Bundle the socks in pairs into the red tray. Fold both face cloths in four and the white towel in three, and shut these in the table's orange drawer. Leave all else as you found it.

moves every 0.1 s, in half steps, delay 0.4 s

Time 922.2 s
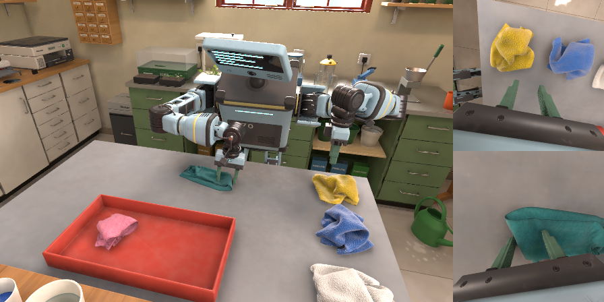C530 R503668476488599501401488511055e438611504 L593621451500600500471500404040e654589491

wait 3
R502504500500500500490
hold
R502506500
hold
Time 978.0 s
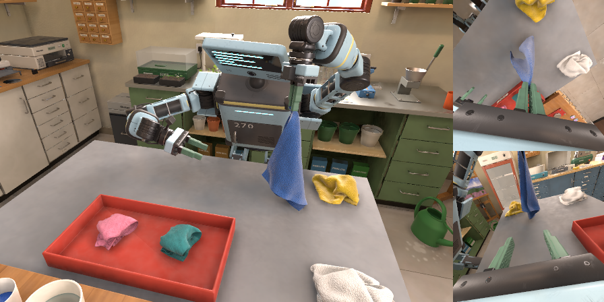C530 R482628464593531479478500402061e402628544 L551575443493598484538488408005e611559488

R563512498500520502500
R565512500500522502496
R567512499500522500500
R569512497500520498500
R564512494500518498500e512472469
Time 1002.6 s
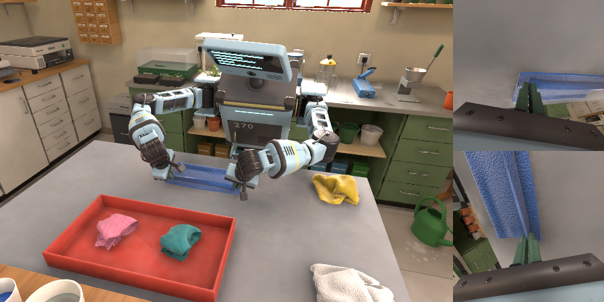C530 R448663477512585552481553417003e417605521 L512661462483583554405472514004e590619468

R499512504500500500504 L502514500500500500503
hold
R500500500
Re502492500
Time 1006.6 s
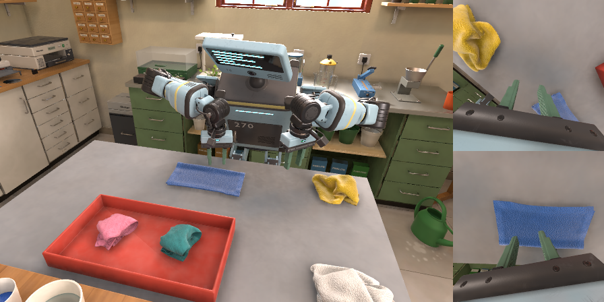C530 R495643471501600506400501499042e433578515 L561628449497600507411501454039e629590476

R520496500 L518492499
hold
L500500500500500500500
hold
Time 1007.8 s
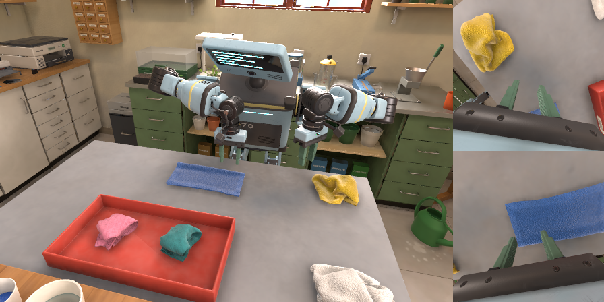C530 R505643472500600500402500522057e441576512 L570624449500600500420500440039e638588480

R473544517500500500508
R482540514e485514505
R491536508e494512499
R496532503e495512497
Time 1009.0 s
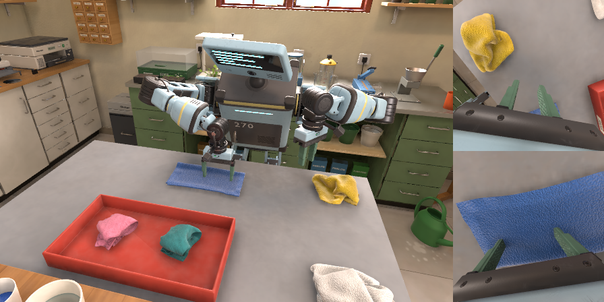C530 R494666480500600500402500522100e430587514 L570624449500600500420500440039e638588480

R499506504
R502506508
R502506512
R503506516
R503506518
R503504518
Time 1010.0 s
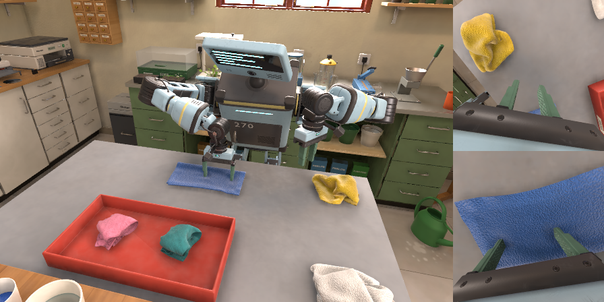C530 R495667482500600499403500522100e429587514 L570624449500600500420500440039e638588480

hold
hold
R501494504
R501482504
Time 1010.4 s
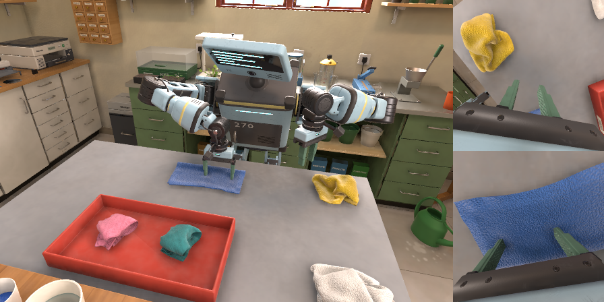C530 R495667483500600499402500522100e429587515 L570624449500600500420500440039e638588480

R500472502
R500468500500500500495
R504468497
R511468492500500500484e512482500
R523466481500500502500e529476490
R535466473500500502477
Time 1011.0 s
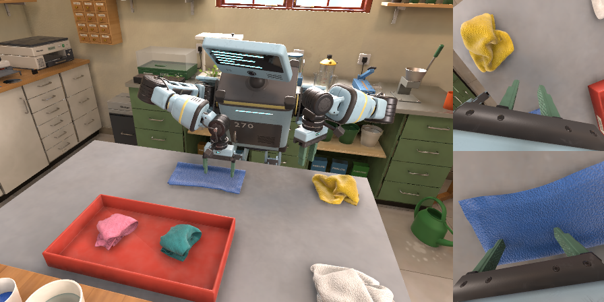C530 R495663484500600500402500522100e429585515 L570624449500600500420500440039e638588480

R543466467501500504500
R544468465501500504478
R543470467
R535476473500498502500
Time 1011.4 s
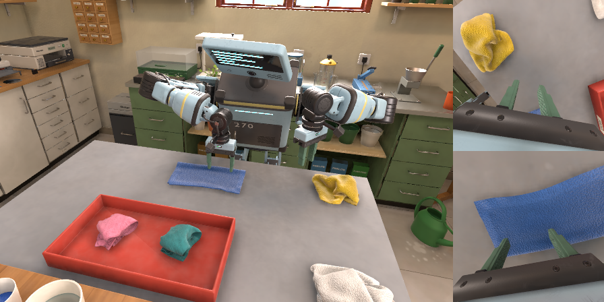C530 R499655481499600500402499522073e434581514 L570624449500600500420500440039e638588480

R521486484
R507496495500500500500
hold
hold
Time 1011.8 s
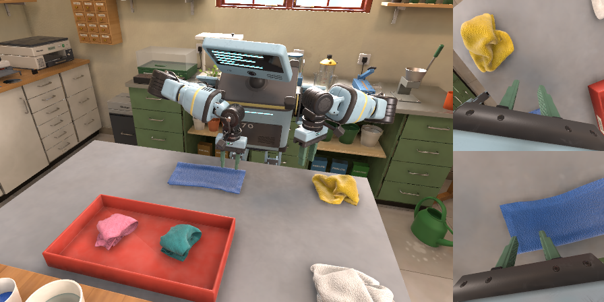C530 R507649475497600500403497522044e442579510 L570624449500600500420500440039e638588480

R511520502501500504500
R521540504501500506500e530506484
R525552505502500508500
R524554508502500508500
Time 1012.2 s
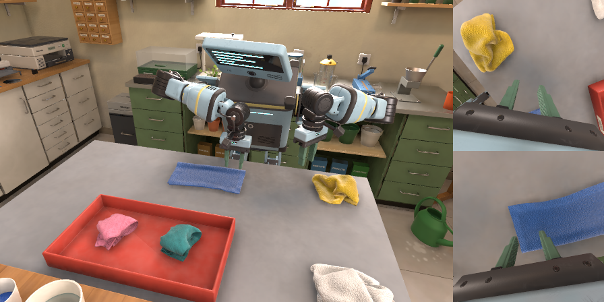C530 R509648473497600501402496522044e445579509 L570624449500600500420500440039e638588480

R518550507501500506500
R509542502
R504534499
R500530500
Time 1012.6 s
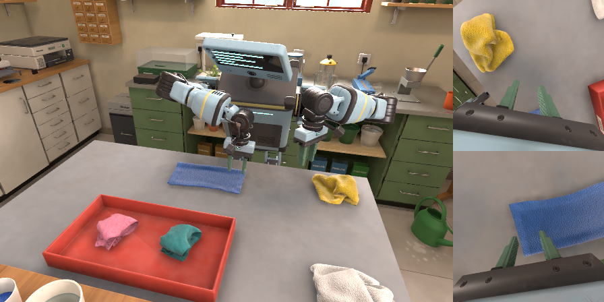C530 R514656474492600502403492522044e452581505 L570624449500600500420500440039e638588480

R500526500
R500522500
R500512500
hold
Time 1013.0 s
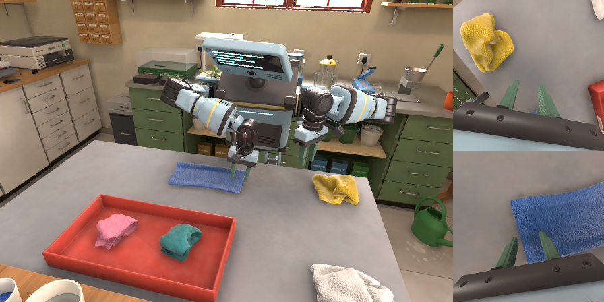C530 R515664474490599502403490522044e454585503 L570624449500600500420500440039e638588480

hold
R500506500502500500492
hold
hold
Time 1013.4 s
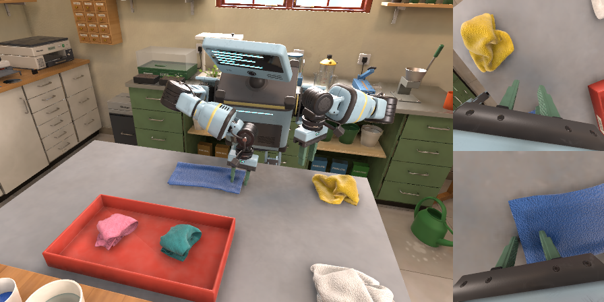C530 R515668474490599502403490522044e454587502 L570624449500600500420500440039e638588480

hold
R502506500500500498490
hold
hold
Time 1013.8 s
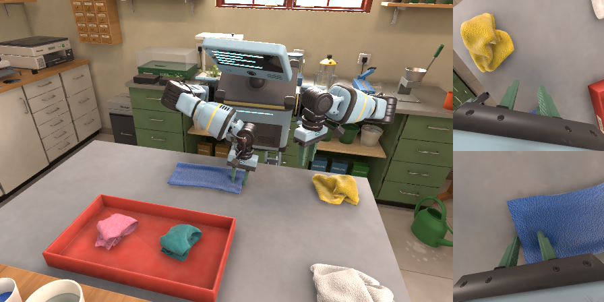C530 R515668474489599502403489522037e454587502 L570624449500600500420500440039e638588480

hold
R502508500500500498490
R502508500500500498490
R500510502500500500495
Re504498499
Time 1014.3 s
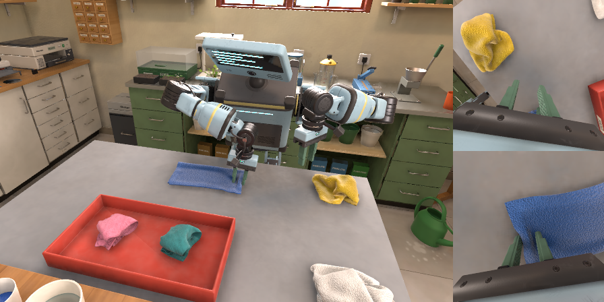C530 R515668474489599502403489522029e454587502 L570624449500600500420500440039e638588480

R498510502502500500491
hold
R496510501502500500495
hold
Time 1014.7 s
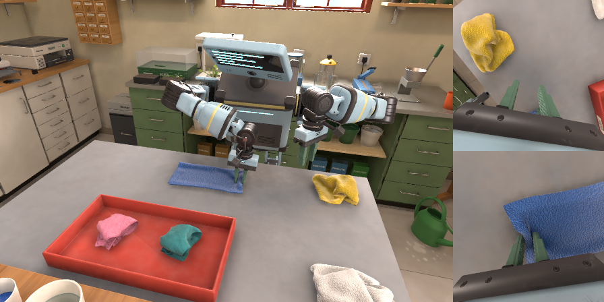C530 R516667474490599501403489522019e455586502 L570624449500600500420500440039e638588480

R496510501500500500494
hold
R496510501500500500494
R496510501502500500494
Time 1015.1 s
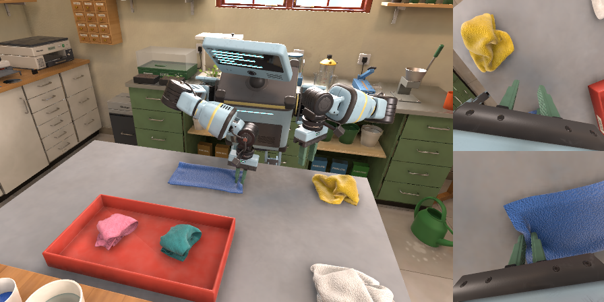C530 R516667474490599502403490522013e455586502 L570624449500600500420500440039e638588480

R496512501502500500495
hold
hold
hold
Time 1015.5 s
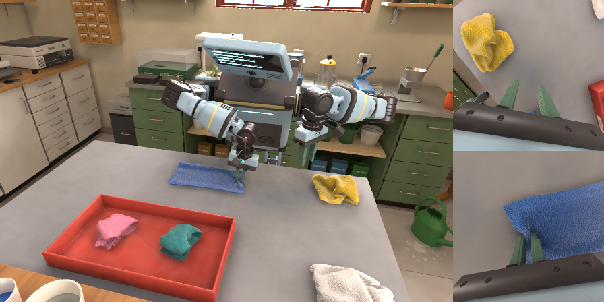C530 R516667474490599502403490521011e455586502 L570624449500600500420500440039e638588480

hold
R490494502500500498500
R484478503499500496500
R480462504499500494500
R481452506498500492500
R479452506498500490500e460478526
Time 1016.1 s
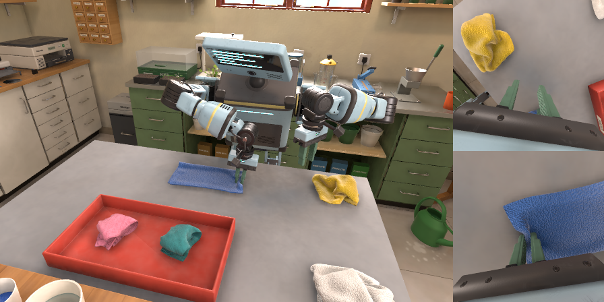C530 R516667474490600502403490521011e455586502 L570624449500600500420500440039e638588480

R477456507498500490500e461478528
R474460505498500490500
R473464505498500490500
R471468506498500488500
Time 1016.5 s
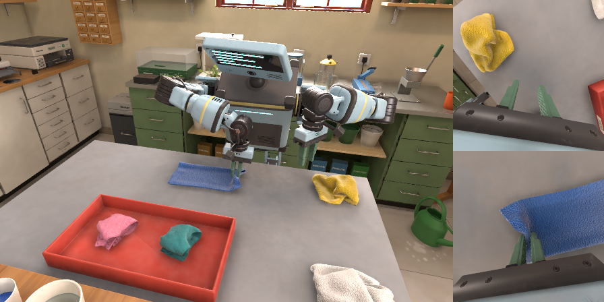C530 R512659475495600501402495522011e448583505 L570624449500600500420500440039e638588480

R467468506497500486500
R463468507497500484500
R463470509497500484500
R461474508497500482500
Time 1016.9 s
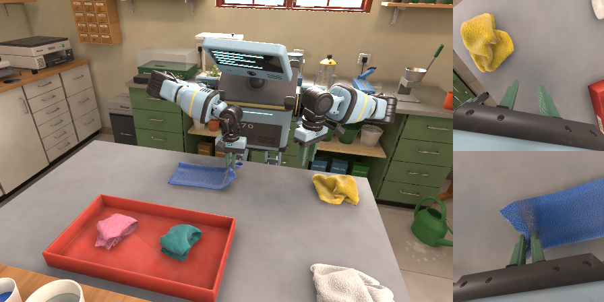C530 R506651476503600499402503522011e439580511 L570624449500600500420500440039e638588480

R459478508497500482500e442510550
R459482508497500482500
R459486508497500482500
R459494508497500482500
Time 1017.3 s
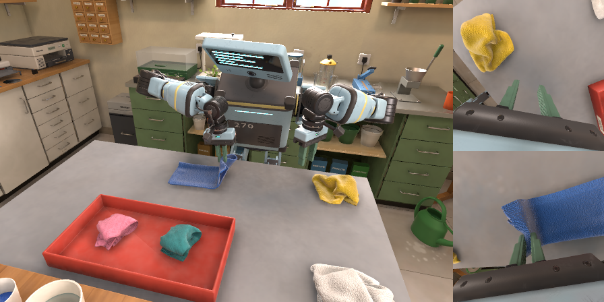C530 R498644478514599497403515521011e427581519 L570624449500600500420500440039e638588480

R459500508497500482500
R459506508496500480500
R457510510496500478500
R455516511495500476500
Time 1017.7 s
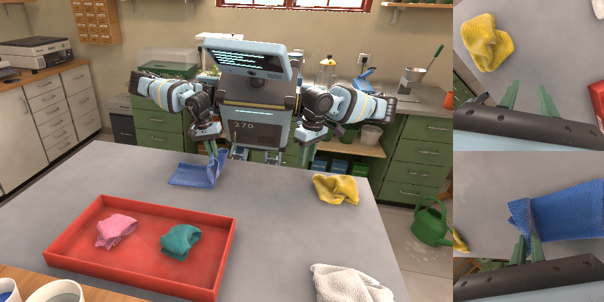C530 R489640480528596494406528521011e415585530 L570624449500600500420500440039e638588480

R457518508493500477500
R459520508496500478500
R461520508496500480500
R465518507497500482500
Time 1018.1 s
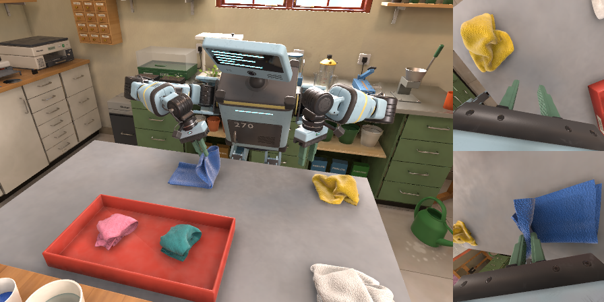C530 R480642482542590491412543520012e405593541 L570624449500600500420500440039e638588480

R471514506497500484500
R482508503498500490500
hold
hold
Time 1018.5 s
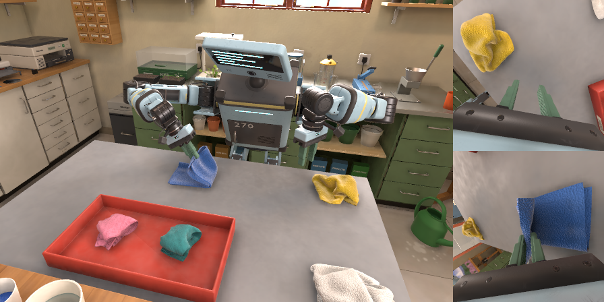C530 R470647484557581487420558518012e397603555 L570624449500600500420500440039e638588480

hold
hold
hold
hold
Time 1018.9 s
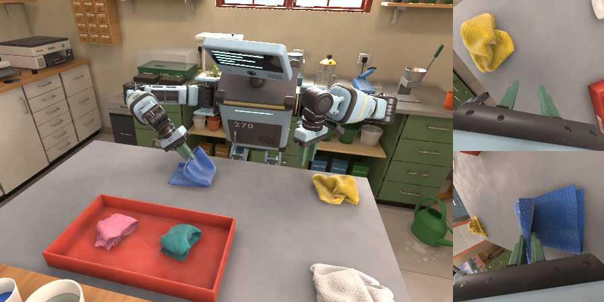C530 R468648484560579486423562517012e396605558 L570624449500600500420500440039e638588480

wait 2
R492506502499500496500
R482514503498500492500
R476520505498500488500
R476520505498500488500
R476522505498500488500
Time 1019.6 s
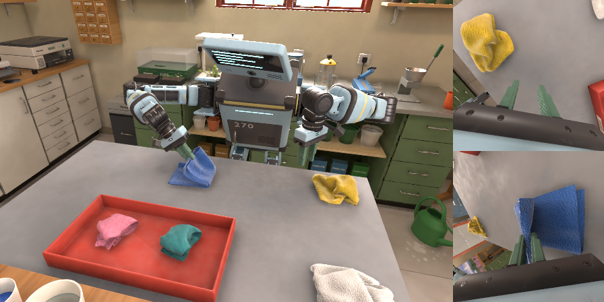C530 R468648484560579487423562517012e396605558 L570624449500600500420500440039e638588480

R476522505496500491500
R478524504496500491500
R482524503498500490500
R484528503498500492500e498504511
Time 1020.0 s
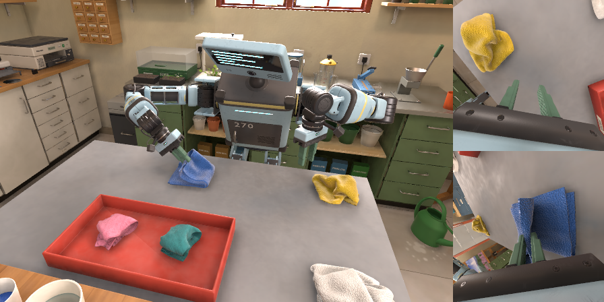C530 R463652485566573485428568516012e395608563 L570624449500600500420500440039e638588480

R484530503498500492500
R486528503498500492500
R488526502499500494500
R494514501499500496500
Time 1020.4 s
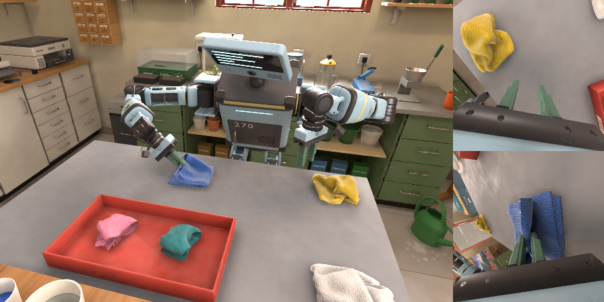C530 R458658486572568484434573515012e394612568 L570624449500600500420500440039e638588480

R498504500
hold
hold
R498498500500500500507
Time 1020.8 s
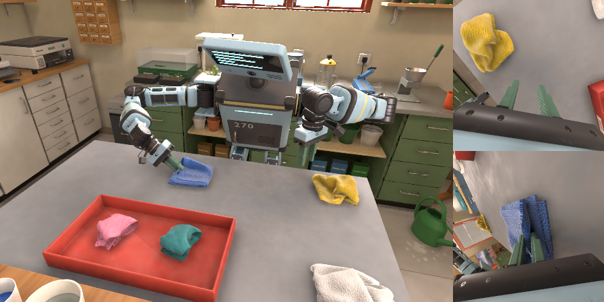C530 R456663487574565483437576514012e394613569 L570624449500600500420500440039e638588480

R498498500500500500510
R498496502500500500507
R498496502500500500507
R498496500
R496494501500500500511
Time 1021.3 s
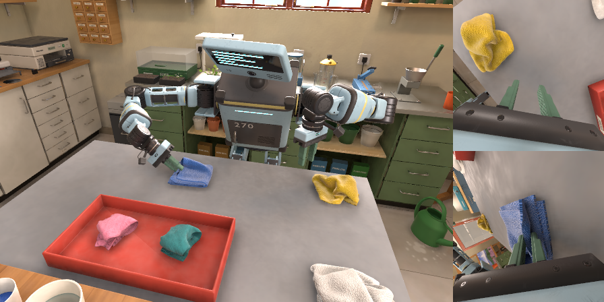C530 R456663487575564483437577514020e394613569 L570624449500600500420500440039e638588480

R488488502500500502500
R478480504501500506503
R469470508502500510500
R467466508502500512500
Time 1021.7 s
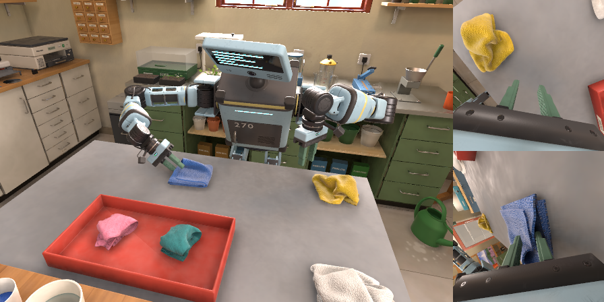C530 R456662487575564483437577514032e394613569 L570624449500600500420500440039e638588480

R473464505502500512500
R484464501505500513504
R495464497506500519500
R507464493505500524500
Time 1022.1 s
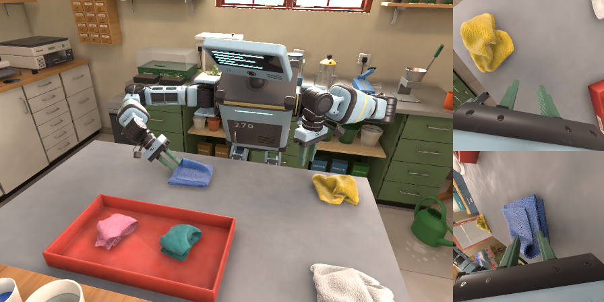C530 R449656489571569484433573515035e394612572 L570624449500600500420500440039e638588480

R515466491505500527500
R520466486508500531503e509464453
R521466484509500535500
R523464481507500537500
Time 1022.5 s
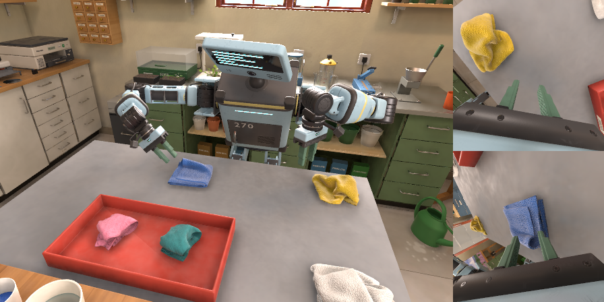C530 R448649488563576486425564517039e394610571 L570624449500600500420500440039e638588480

R523466483507500535500
R521468484506500533503
R517474484508500529500
R516478487507500523500
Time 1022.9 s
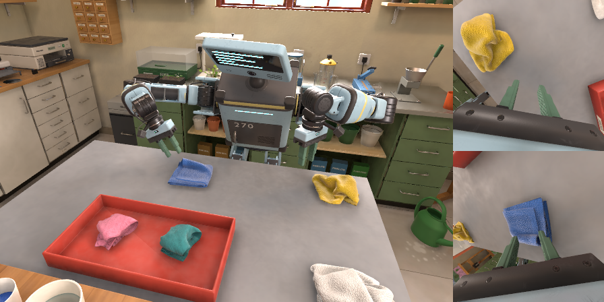C530 R452642485543590490412544520042e396603562 L570624449500600500420500440039e638588480

R509486492503500514500
hold
R500500502
R500502502500500500500
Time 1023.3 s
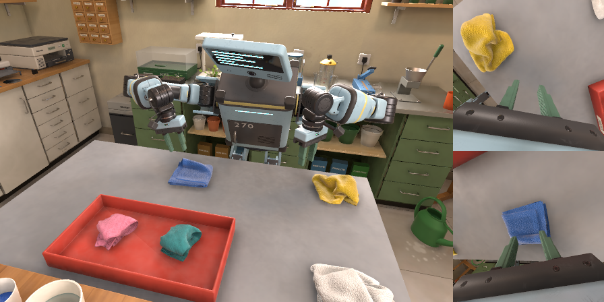C530 R456635482521598495405521521045e401594549 L570624449500600500420500440039e638588480

hold
R500504500500500502495
R502526502501500506500
R505550503504500511490e506502487
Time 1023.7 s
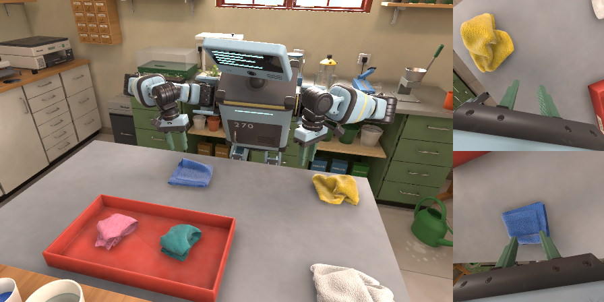C530 R457634481517598496404518521045e403591545 L570624449500600500420500440039e638588480

R507566503505500517500e508500480
R507568503503500518496
R507566507503500516500
R506562509502500512500
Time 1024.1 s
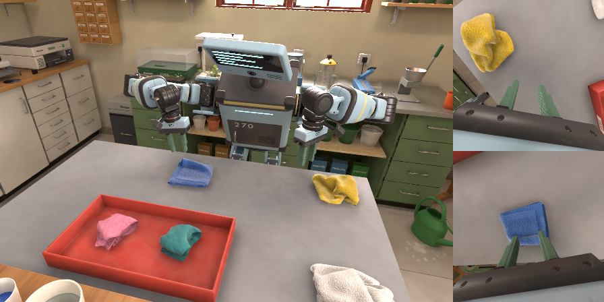C530 R457638482514599497403514522034e403592545 L570624449500600500420500440039e638588480

R504552509
R503544514
R503536516
R503530518
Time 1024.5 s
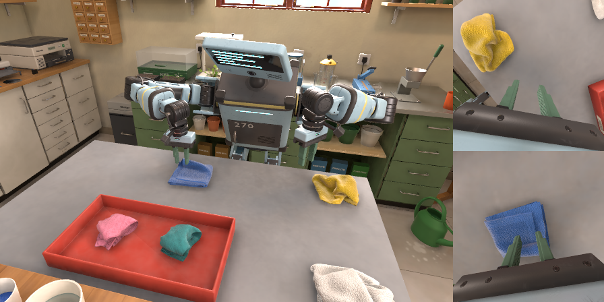C530 R459652483502600500402502522030e405593540 L570624449500600500420500440039e638588480

R505520517
R506512519
R504504522e496494511
R504502522
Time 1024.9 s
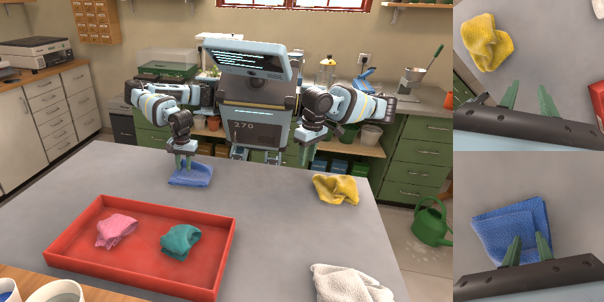C530 R459661486500600500402500522030e405597539 L570624449500600500420500440039e638588480

R505500524
R505500524
R505500524
R505502524
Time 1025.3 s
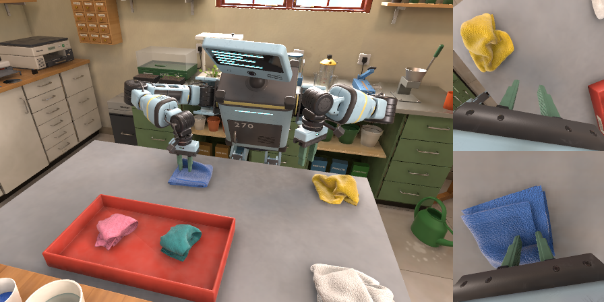C530 R460663490500600500402500522030e404598541 L570624449500600500420500440039e638588480

R505502524
R505502526
R505502526
R506502521
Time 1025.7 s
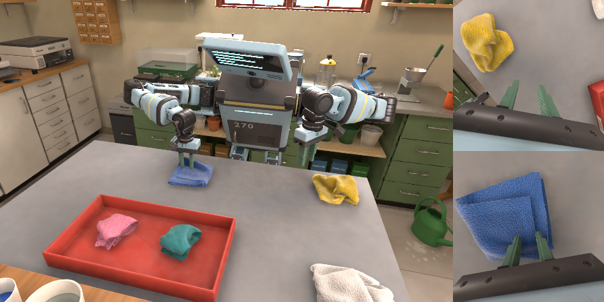C530 R462663496500600500402500522030e402598544 L570624449500600500420500440039e638588480

R505498517
R503494514
R502484510
R501472506
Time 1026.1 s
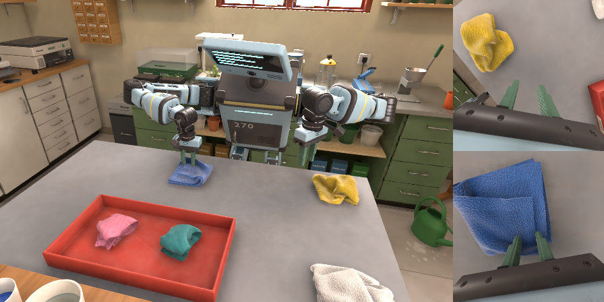C530 R463664500500600500402500522030e401599546 L570624449500600500420500440039e638588480

R504462497500496500500
R506454489500492498506e504478499
R513444473498484492500e507474495
R519436462496476489505e512476488
